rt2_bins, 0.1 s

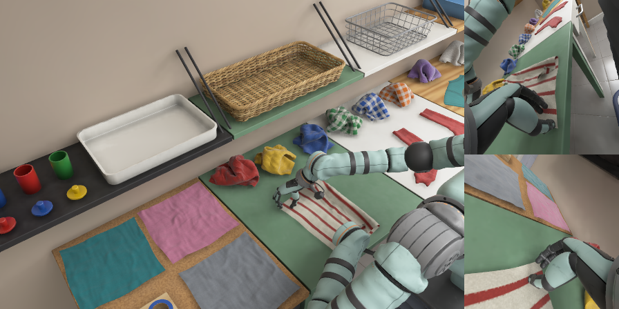R 537 124 19, 0 0 -100, 71 71 0, 22, tips 13 22 104, 18 57 105, 3 57 105. L 294 109 19, 0 0 -100, -71 71 0, 22, tips 13 -22 104, 18 -57 106, 3 -57 106. Base. Camera -129 776 1028, 63 -43 -65, -58 -81 -4

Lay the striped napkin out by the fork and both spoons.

0 128 128 126 128 128 128 183 128 128 128 128 128 128 128 128 128 128 128 127 128 128 128 185 128 128 128 128 128 128 128 128 128 128 128 128
